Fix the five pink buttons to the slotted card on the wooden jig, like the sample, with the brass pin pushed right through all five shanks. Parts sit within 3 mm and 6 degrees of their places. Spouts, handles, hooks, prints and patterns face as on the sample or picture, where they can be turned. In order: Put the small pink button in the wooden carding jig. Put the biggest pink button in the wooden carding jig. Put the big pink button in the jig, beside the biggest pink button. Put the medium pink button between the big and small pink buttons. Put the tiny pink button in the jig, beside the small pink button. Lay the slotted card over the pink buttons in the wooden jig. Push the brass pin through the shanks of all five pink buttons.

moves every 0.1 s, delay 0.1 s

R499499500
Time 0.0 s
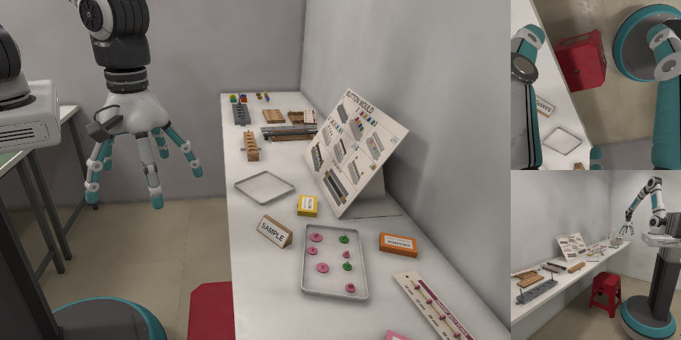C528 R449564374500600500452500588158t500410647i585472647m553573647r447573647l415472647e379439413

Ri502499499l498499499
Ri510497495l490497495
Ri519494489l481494489
R500500500i518494489l482494489
Ri516495489l484495489
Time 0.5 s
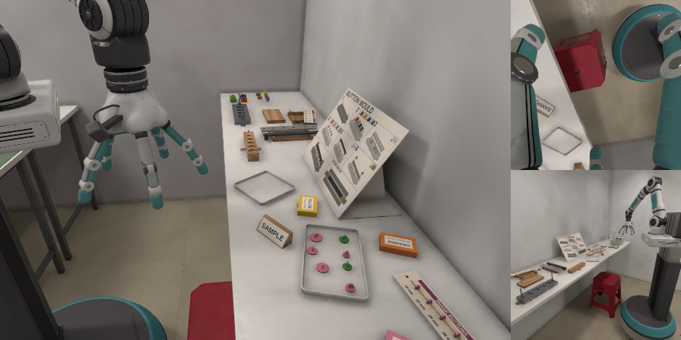C528 R449564374500600500452500588158t500410647i601467638m553573647r447573647l399467638e379439413

Ri512496491l488496491
hold
hold
hold
B500496495
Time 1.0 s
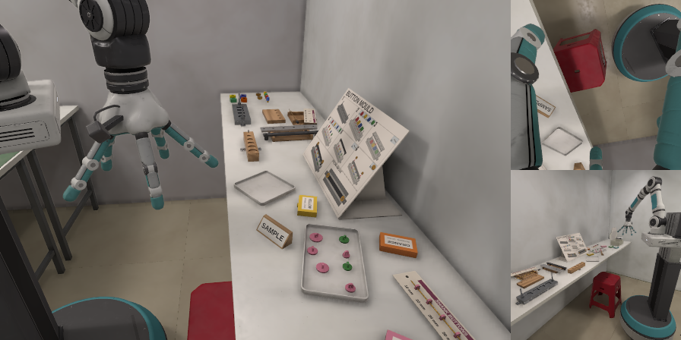C528 R449564374500600500452500588158t500410647i612463630m553573647r447573647l388463630e379439413

B500486482
B499473465
B498461450
B498452439
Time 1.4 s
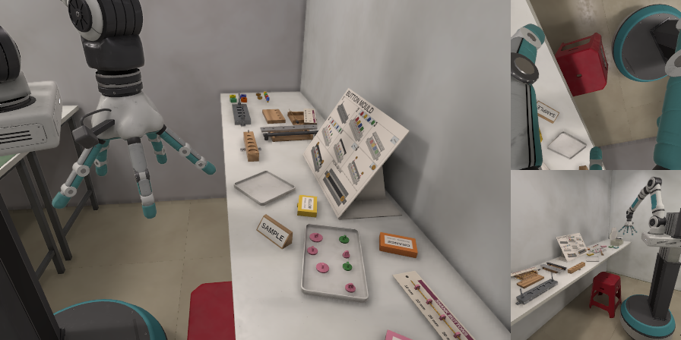C528 R449564361500600500458500591158t500410647i612464630m553573647r447573647l388464630e383439400

B498449434
B498450435
B497455441
B498463451
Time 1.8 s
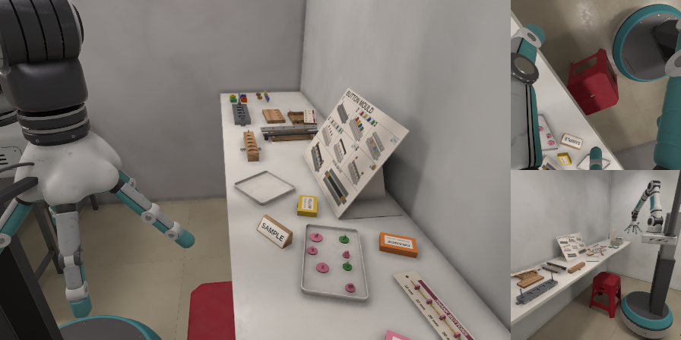C528 R446565325500600500474500597158t500410647i612464630m553573647r447573647l388464630e387439379

B499475466
B500488484
hold
hold
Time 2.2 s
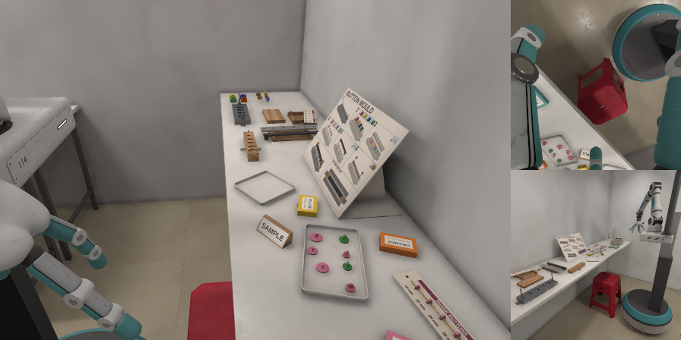C528 R440565304500600500485500599158t500410647i612464630m553573647r447573647l388463630e387438365

hold
hold
hold
hold
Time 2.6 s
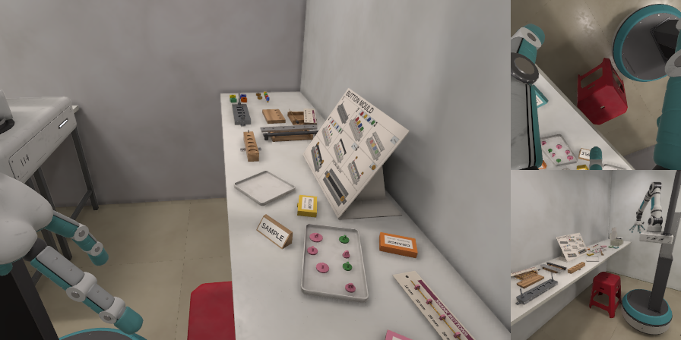C528 R440564305500600500485500599158t500410647i612464630m553573647r447573647l388463630e387439365

hold
hold
R499501500
R499506500e500506500
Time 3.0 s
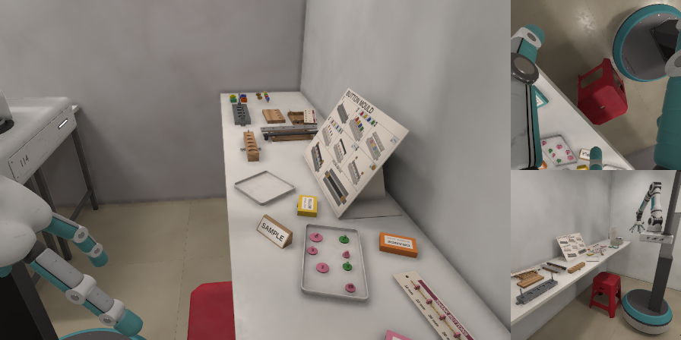C528 R440565304500600500485500599158t500410647i612464630m553573647r447573647l388463630e387439364

R500514500e500515500
R500521501e500521500
R500525501e502523498
R499524500e501522498
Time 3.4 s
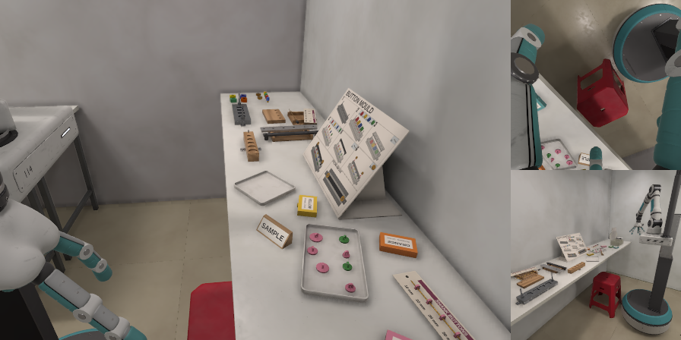C528 R440573304500600500485500599158t500410647i612464630m553573647r447573647l388463630e388446364

R499522500e500521499
R499520500e500521500
R500520501e500521500
R500519501e499521501
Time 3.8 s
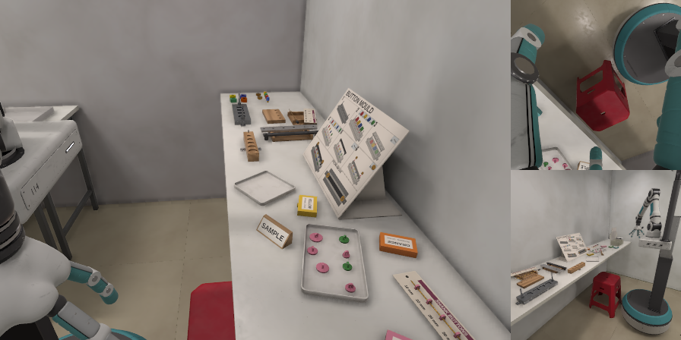C528 R440582304500600500485500599158t500410647i612464630m553573647r447573647l388463630e388453363

R500514500e497520503
R499506500e497512503
hold
hold
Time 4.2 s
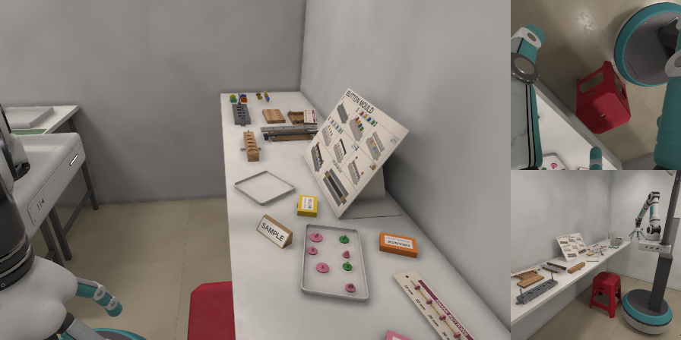C528 R440586304500600500485500599158t500410647i612464630m553573647r447573647l388463630e387461365

hold
hold
R505501509t500501500m499499500r501499500
R511503519500501500500t500505500m497496500r503496500
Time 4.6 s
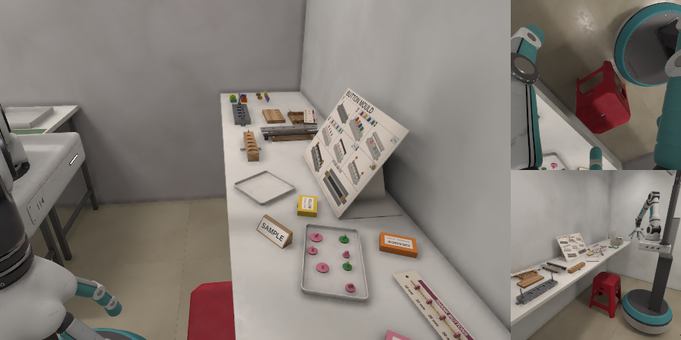C528 R440587305500600500485500599158t500410647i612464630m553573647r447573647l388463630e387461364

R517504528t500508500m495494500r505494500
R520505534500502500500t500510500m494492500r506492500
R524506539500503500500t500510500m494492500r506492500
R528506542500503500500t500508500m494492500r506492500
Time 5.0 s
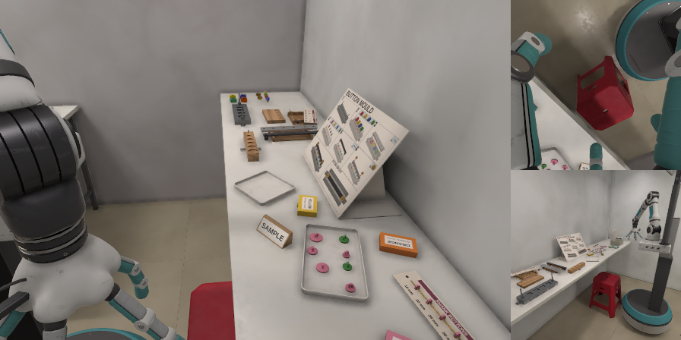C528 R449589319499600500488500599140t500422647i612464630m546563647r454563647l388463630e390460369

R530507542501503499500t500506500m494492500r506492500
R531507541501504499500t500505500m494491500r506491500
R533507540500505500500t500506500m494491500r506491500
R534506540500506500500t500507500m494491500r506491500
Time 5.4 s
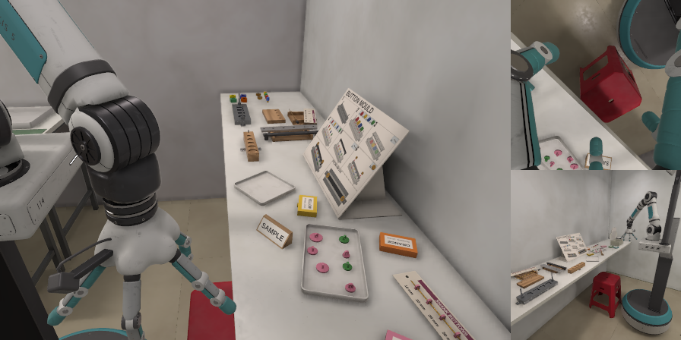C528 R461592335499600500493500600121t500429647i612464630m539554647r461554647l388463630e394461371

R535507538501506499500t500508500m494491500r506491500
R536507536501506499500t500508500m493491500r507491500
R537507535501506499500t500508500m493491500r507491500
R538506534501507499500t500508500m493491500r507491500
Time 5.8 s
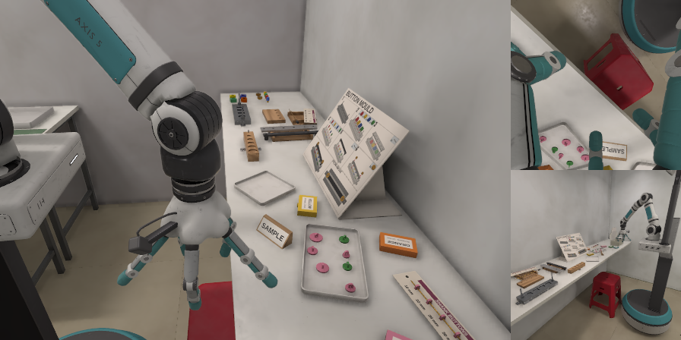C528 R477595351499600500502500600097t500439647i612464630m532544647r468544647l388463630e403464374

R539506533500507499500t500508500m493490500r507490500
R539506533500506500500t500509500m493490500r507490500
R540507532501506500500t500510500m493490500r507490500
R541507530501506499500t500510500m493491500r507491500
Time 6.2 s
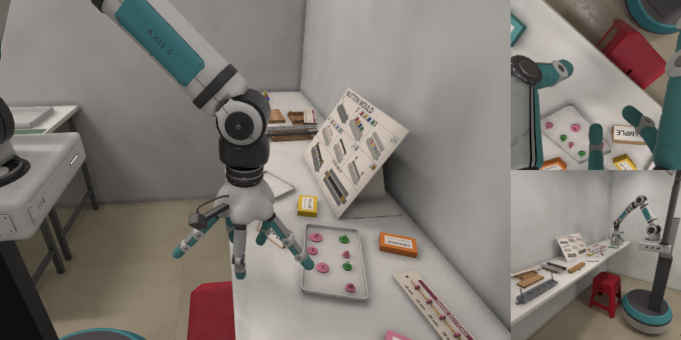C528 R497599368499600500513500599067t500451647i612464630m522531647r478531647l388463630e418472378

R542506528500506499500t500511499m493491499r507491499
R543506527500506499500t500511499m493490499r507490499
R544506525501505499500t500511500m493490500r507490500
R545506524501504499500t500511500m493490500r507490500
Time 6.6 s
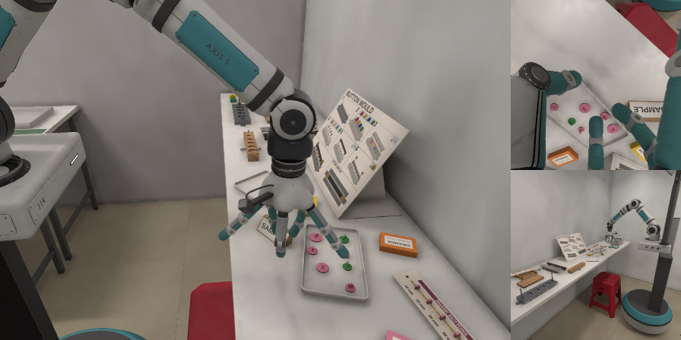C528 R513601378499600500521501598043t500463646i612464630m515521647r485521647l388463630e428479382

R545506522500504499500t500511500m497496500r503496500
R545507521500504499500t500511500m497496499r503496499
R541506518500503499500t500511500m498497500r502497500
R536504515500502499500t500504500m499498500r501498500
